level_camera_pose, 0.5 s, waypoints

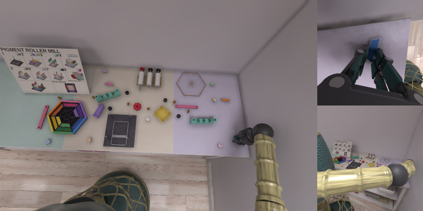R 540 974 151, 0 100 -1, -44 -1 -90, 18. Base. Camera 1000, 5 93 35, 100 -5 0
R635744288500600499456499410018 B500500500

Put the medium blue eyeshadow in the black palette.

R624730288500600500463500407008
